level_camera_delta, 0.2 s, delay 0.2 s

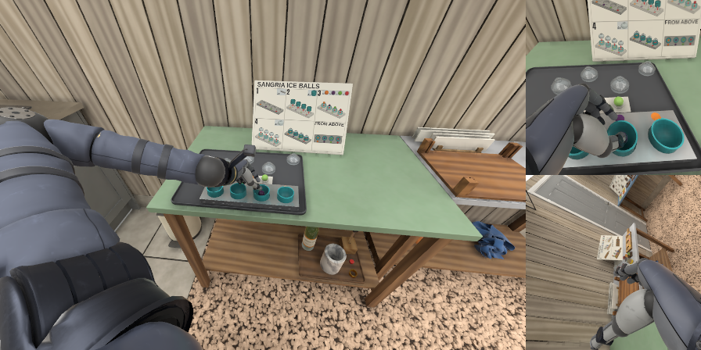R 502 20 23, 13 -7 99, 95 29 -10, 96, tips 15 -12 123, 21 106 124, 4 106 125, -13 107 122, -28 104 102. L -16 440 470, 56 82 8, 14 1 -99, 12, tips 15 -27 124, 15 -66 125, 7 -44 71, -10 -40 64, -21 -39 57. Base. Head 34 41. Camera 515, 0 65 76, 100 0 0

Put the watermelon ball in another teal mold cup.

R499500500500500500500t500500500i500500500r500500500 L432494551500483500508t499505500i500494500m499500502r500500502l500500502 B500500500
